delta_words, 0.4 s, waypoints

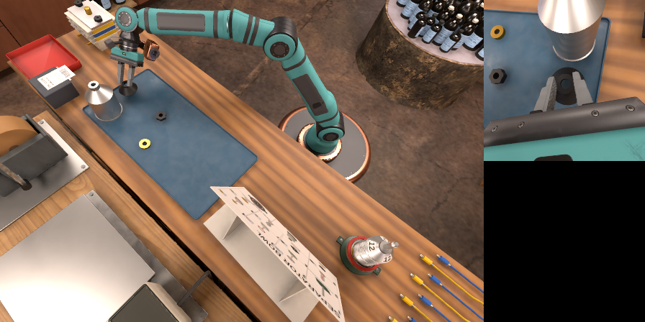R -401 797 753, -21 77 -61, -95 0 32, 29. Base. Camera 874, 7 88 46, 100 -8 0

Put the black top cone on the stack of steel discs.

R right 117 up 49 near 87 tipnear 1 ccw 7 close 10 B500500500
